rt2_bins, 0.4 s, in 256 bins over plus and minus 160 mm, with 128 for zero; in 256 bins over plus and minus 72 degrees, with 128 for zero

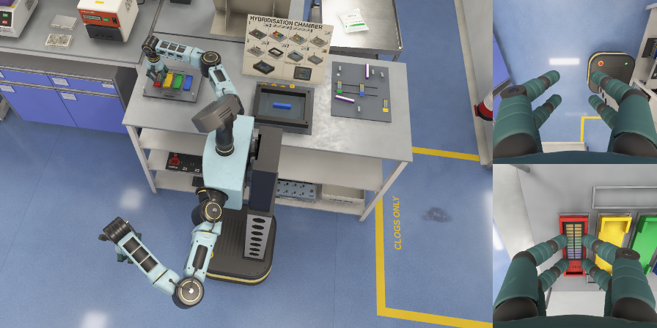R 500 -553 42, 0 0 -100, -100 -2 0, 16, tips 19 -16 131, 19 16 131, -19 16 131, -19 -16 131. L 339 369 161, 0 0 -100, 0 -100 0, 38, tips 19 27 131, 19 -27 131, -19 -27 131, -19 27 131. Base. Camera -109 757 1660, 5 -48 -88, -99 -15 3

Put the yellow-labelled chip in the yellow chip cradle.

0 126 128 159 128 128 128 215 128 127 128 128 129 128 128 129 128 128 127 128 128 128 128 128 128 128 171 128 128 128 128 128 128 128 128 128 128 128 128 128 128 128
